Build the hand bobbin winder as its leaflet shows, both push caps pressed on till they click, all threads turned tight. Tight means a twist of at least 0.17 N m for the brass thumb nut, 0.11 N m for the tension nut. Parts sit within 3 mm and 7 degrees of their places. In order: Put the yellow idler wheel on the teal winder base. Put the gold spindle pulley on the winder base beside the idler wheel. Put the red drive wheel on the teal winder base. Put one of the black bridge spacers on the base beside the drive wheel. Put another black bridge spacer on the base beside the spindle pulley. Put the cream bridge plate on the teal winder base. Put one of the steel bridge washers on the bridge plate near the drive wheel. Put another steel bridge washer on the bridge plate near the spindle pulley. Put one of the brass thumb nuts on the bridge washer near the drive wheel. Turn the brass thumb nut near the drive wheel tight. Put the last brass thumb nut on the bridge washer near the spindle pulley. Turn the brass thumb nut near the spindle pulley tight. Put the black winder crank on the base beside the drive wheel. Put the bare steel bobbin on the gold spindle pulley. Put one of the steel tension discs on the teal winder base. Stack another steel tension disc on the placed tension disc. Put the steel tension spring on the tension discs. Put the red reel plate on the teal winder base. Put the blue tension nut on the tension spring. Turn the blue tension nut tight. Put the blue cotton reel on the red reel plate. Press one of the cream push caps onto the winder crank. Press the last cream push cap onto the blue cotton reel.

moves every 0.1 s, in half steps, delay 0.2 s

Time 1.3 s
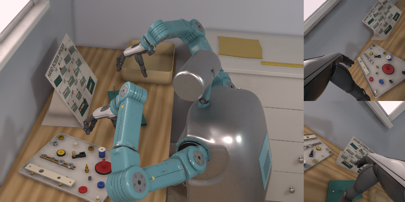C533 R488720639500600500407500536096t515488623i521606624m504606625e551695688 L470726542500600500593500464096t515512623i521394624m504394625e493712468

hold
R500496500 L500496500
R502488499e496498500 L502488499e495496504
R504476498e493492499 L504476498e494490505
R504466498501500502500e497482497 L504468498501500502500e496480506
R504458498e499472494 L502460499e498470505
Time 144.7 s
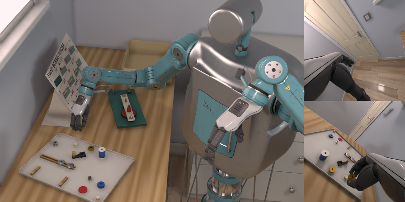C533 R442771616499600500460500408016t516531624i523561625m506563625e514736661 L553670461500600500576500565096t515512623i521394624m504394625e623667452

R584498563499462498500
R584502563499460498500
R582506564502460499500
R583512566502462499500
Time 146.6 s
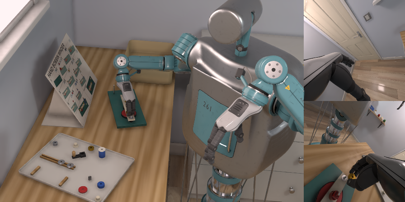C533 R486777650500600500529500404016t516531624i523561625m506563625e544727677 L553670461500600500576500565096t515512623i521394624m504394625e623667452

R517512509499500498500
R506504503
hold
hold
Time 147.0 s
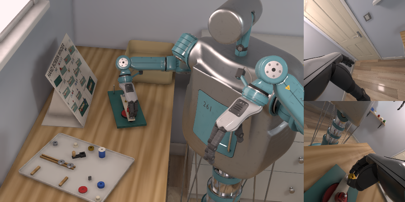C533 R488779651501600499529499404016t515531624i523561625m506563625e546727677 L553670461500600500576500565096t515512623i521394624m504394625e623667452

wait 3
R499504498
R499508498
R499512498
R500514500
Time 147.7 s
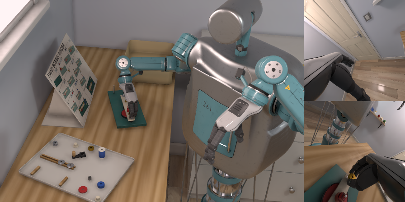C533 R488780651501600499529499404016t515531624i523561625m506563625e546727676 L553670461500600500576500565096t515512623i521394624m504394625e623667452

hold
hold
hold
R500502500503540501500t500522492m500489496
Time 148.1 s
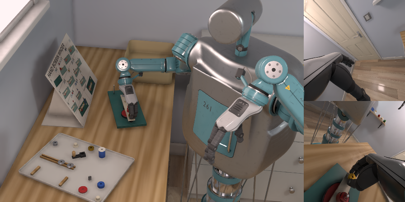C533 R488781651501600499529499404016t515531624i523562625m506563625e546728676 L553670461500600500576500565096t515512623i521394624m504394625e623667452

R500502500503580501500t500519493i499489496m500491496
R500500500501600502500t500517495i499490497m500492497e591532445
R498502501501602502500t501515495i499492497
R498502501501600502500t501514496
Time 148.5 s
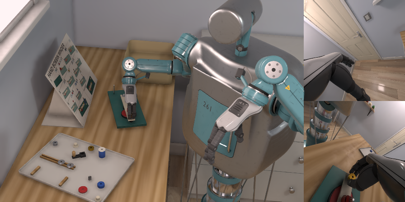C533 R489781651501600500484500401016t514531624i524561625m506564625e558732670 L553670461500600500576500565096t515512623i521394624m504394625e623667452

R499502503501600502500t502513496i498493498
R499502503500600500500m500492497e572510432
R499502503500600500500t501510497i499495498m500494498e568486457
R500502504500600500500t500503499i500498499m500498499e561478470
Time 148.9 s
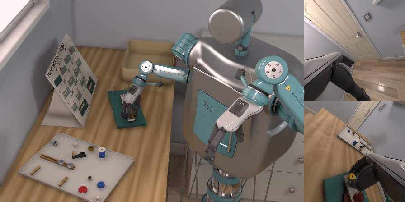C533 R488782650500600500422500437017t514531624i524562625m506564625e574736655 L553670461500600500576500566096t515512623i521394624m504394625e623667452

R500500504501586502500t499500500i501500500m500501500e544476485
R499500503501516502500t499499500i500501500m500502500e511444560
R498502501501440502500t499498500i499502500m500502500
R499502503502396499500t499498500i499502500m500503500e436408639
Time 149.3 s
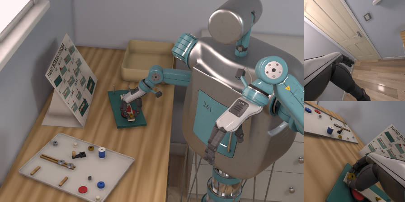C533 R488781650500600500401500485020t515529624i525563625m506565626e583733651 L553670461500600500576500565096t515512623i521394624m504394625e623667452

R499502503501382497500t499496500i500505500m500504500e418454594
R500502500499376498500t500496500i500505500e409508546
R499500498497374499500t501497500i499504500e399514536
R499498498498374501500i499502500
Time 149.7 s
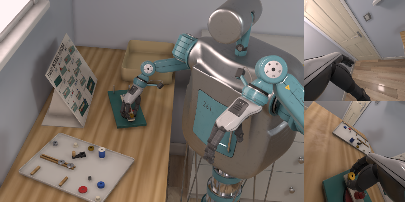C533 R488782651500600501435501424027t514526624i524567625m506568625e573718674 L553670461500600500576500565096t515512623i521394624m504394625e623667452

R499498498500374500500
R499498498499376498500i500499500
R499498498501376497500
R500500500502376499500
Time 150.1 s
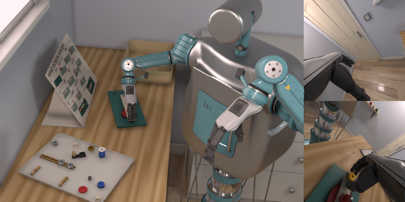C533 R488782651499600500530500405031t515524624i523570625m506569626e544717684 L553670461500600500576500565096t515512623i521394624m504394625e623667452

R500500500502376499500t500501500i500499500m500498500
R500498500502378499500t500505500i500495500m500495500
R500498500502378499500m500495500
R500500500499378498500i500495500m500494500
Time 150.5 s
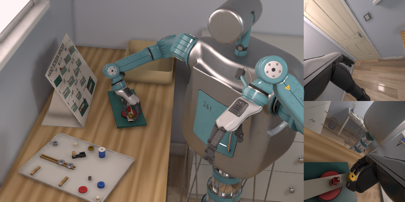C533 R488782651499600500589501454029t515525624i524569625m506569626e527712685 L553670461500600500576500565096t515512623i521394624m504394625e623667452

R500500500499382498500t500504500i500495500m500495500e427452488
R500500500500450500500t500504500m500499500
R500500500500546500500t501503499i500498499m500498499
R498500501500606500500t501508497i499496498m500496497
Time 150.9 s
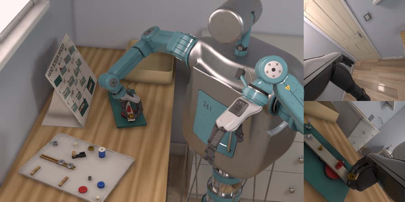C533 R488782651500600500594500535020t515529625i524564626m506563626e510703683 L553670461500600500576500565096t515512623i521394624m504394625e623667452

R500500500500622500500t502511497i499495498m500493497
R500500500500622500500t502512497i499494498
R500500500500622500500
R500500500500622500500
